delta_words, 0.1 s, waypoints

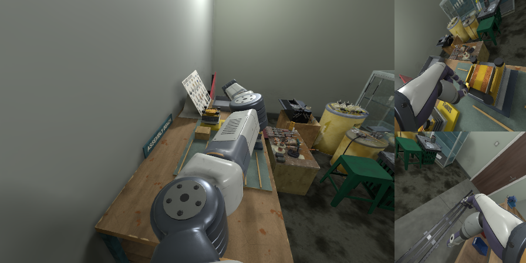R 570 279 -19, 0 100 0, 99 0 12, 96, tips 15 -12 123, 21 106 124, 4 106 125, -13 107 122, -28 104 102. L 257 421 815, 2 100 5, -80 4 -60, 4, tips 20 -34 123, 15 -61 126, 7 -45 62, -10 -43 56, -22 -42 51. Base. Head 83 31. Camera 553, 0 52 85, 100 0 0

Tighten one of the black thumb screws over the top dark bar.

R right 1 near 1 L up 1 near 1 tipaway 1 cw 5 tipleft 1 close 4t491473488i506533484m500500500r500500500l501501501 B500500500 E497500
